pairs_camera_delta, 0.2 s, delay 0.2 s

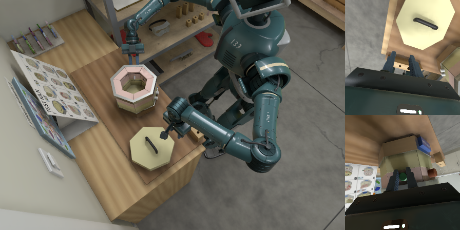R -196 -242 1177, 4 97 24, 100 -6 6, 21. L 15 72 954, -1 46 89, -68 -66 33, 36. Base. Camera 1872, 2 -46 -89

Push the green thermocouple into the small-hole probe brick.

R: position x=+0 y=+1 z=+0 grip=+11 | L: position x=+0 y=+0 z=+0 | base forward=+0 left=+0 turn_left=+0.0
